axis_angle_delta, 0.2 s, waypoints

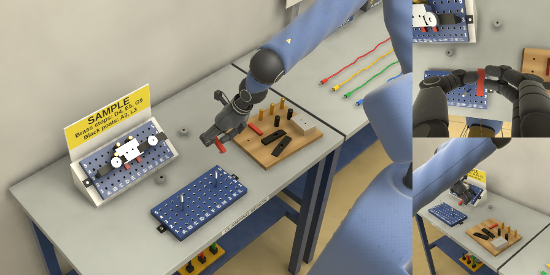R 657 17 999, 39 16 -91, 7 -99 -15, 9, tips 0 -16 158, 15 15 159, -15 15 159. Base. Camera -259 766 2155, 57 -44 -70, -61 -79 1

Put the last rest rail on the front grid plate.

position: -3.9 10.0 -1.8; rotation: -0.34 0.92 0.21 9.6; gripper: 0.0; thumb: 0.0 0.6 -0.3; index: 0.0 -0.4 -0.2; middle: 0.0 -0.5 -0.2
base: 0.0 0.0 0.0
